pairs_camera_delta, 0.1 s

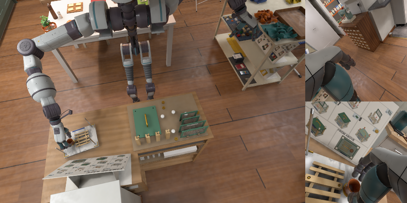R -576 269 1198, 4 52 85, 10 85 -53, 42, tips 22 26 153, 34 88 155, 8 88 154. L 603 -435 1171, 5 51 86, -96 -21 18, 119, tips 22 14 152, 30 -130 154, 6 -130 154. Base. Camera 1210, -4 -52 -86

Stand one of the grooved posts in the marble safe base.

R: position x=-1 y=-27 z=-43 rotation rx=+0.1 ry=+0.0 rz=-0.1 grip=+11 thumb thumb_x=+0 thumb_y=-5 thumb_z=+0 index index_x=+0 index_y=+6 index_z=+0 middle middle_x=+0 middle_y=+6 middle_z=+0 | L: position x=+1 y=+0 z=+0 | base forward=+0 left=+0 turn_left=+0.0
